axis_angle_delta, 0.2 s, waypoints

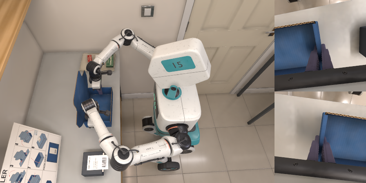R 488 -160 918, -1 0 -100, 0 100 0, 9. L 488 75 918, -1 0 -100, 0 100 0, 9. Base. Camera 278 501 2005, -3 -52 -86, -100 3 1

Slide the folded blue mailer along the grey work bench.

right position: 1.2 3.5 -1.4; rotation: 0.31 -0.48 0.82 1.0; gripper: 0.0
left position: 0.8 3.5 -1.4; rotation: 0.27 -0.47 0.84 1.0; gripper: 0.0
